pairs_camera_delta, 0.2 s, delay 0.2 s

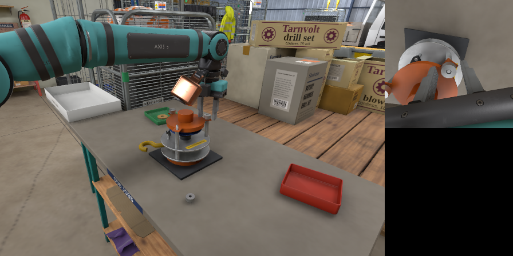R 52 -46 764, -2 90 43, 90 21 -39, 40. Base. Camera 454, 2 -90 -43

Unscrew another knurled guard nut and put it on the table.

position x=+0 y=+2 z=+1 rotation rx=+0.3 ry=-13.3 rz=-6.3 grip=-28 | base forward=+0 left=+0 turn_left=+0.0
